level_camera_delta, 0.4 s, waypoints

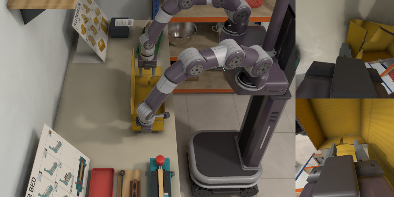R -3 1263 1349, -1 100 0, -100 -1 -2, 56. L -3 1274 998, 1 94 33, 1 -33 94, 0. Base. Camera 1344, 0 73 68, 100 0 0

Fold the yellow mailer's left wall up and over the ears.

R501508501500500499501 L501473551493500500540 B500500500
